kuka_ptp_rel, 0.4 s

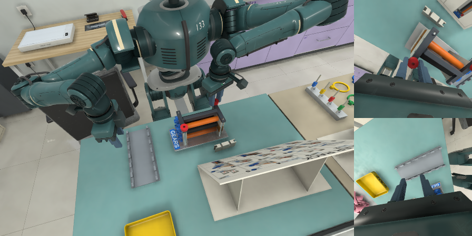R joints 78 72 -58 123 -82 109 156, 353 -309 195, 0 0 -100, -97 26 0, 37. L joints 116 27 -105 130 -74 73 115, 287 61 147, 0 0 -100, 29 -96 0, 26. Torso joints 381. Base. Camera 690 -193 661, -59 14 -80, 32 95 -7

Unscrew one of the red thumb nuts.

R: PTP_REL {A1 0.05, A2 -0.05, A3 0.02, A4 -0.03, A5 0.04, A6 0.07, A7 0.03}
L: PTP_REL {A1 3.00, A2 -0.83, A3 -2.62, A4 -0.03, A5 1.53, A6 -2.62, A7 25.21}
L: GRIP(40.6)
